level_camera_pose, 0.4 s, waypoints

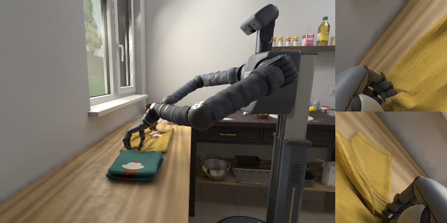R -105 339 1255, -1 98 21, -99 -4 13, 1, tips 14 37 125, 21 52 126, 1 52 127, -13 47 122, -28 49 110. L -163 338 896, -6 98 -20, 99 4 -13, 31, tips 15 -24 124, 21 -70 125, 4 -70 125, -13 -71 122, -28 -73 109. Base. Camera 1206, 0 17 99, 100 0 0
R474585564499598521401496513001t500500500i500500500m500500500r500500500l500500500 L459585474494598480599504487031t500500500i500500500m500500500r500500500l500500500 B500500500

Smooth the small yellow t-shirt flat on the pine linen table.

R474585564500598521401497513000t506541477i497474487m504486492l500501500 L459583474494598480599504487038t500504500i500497500m500497500r500498500l500498500
